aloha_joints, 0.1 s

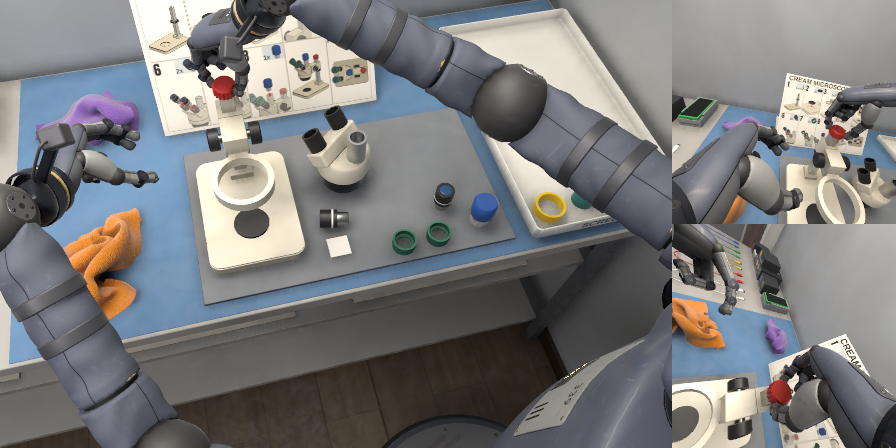R joints 85 -1 -53 43 52 -74 8, 734 17 1043, 0 0 -100, 89 46 0, 18, tips 14 24 125, 16 69 125, 7 45 69, -10 42 62, -22 41 55. L joints 57 24 -12 70 69 -81 22, 688 184 1047, -9 -74 -67, -99 13 0, 56, tips 15 -12 124, 24 -82 125, 7 -82 125, -10 -40 66, -21 -39 59. Torso joints 653. Base. Camera 158 287 1671, 39 -34 -86, -63 -78 2
[1.003, 0.418, -0.213, 1.219, 1.198, -1.408, 0.390, 0.58, 0.015, -0.012, 0.124, 0.024, -0.082, 0.125, 0.007, -0.082, 0.125, -0.010, -0.040, 0.066, -0.021, -0.039, 0.059, 1.492, -0.017, -0.920, 0.745, 0.911, -1.292, 0.147, 0.18, 0.014, 0.024, 0.125, 0.016, 0.069, 0.125, 0.007, 0.045, 0.069, -0.010, 0.042, 0.062, -0.022, 0.041, 0.055, 0.653, 0.000, 0.000, 0.000]

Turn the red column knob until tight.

[1.002, 0.418, -0.212, 1.220, 1.199, -1.408, 0.390, 0.58, 0.015, -0.011, 0.124, 0.024, -0.082, 0.126, 0.007, -0.082, 0.125, -0.010, -0.041, 0.066, -0.021, -0.039, 0.060, 1.493, -0.018, -0.921, 0.746, 0.911, -1.294, 0.149, 0.23, 0.014, 0.020, 0.125, 0.015, 0.073, 0.125, 0.007, 0.045, 0.068, -0.010, 0.042, 0.061, -0.021, 0.041, 0.055, 0.653, 0.000, 0.000, 0.000]
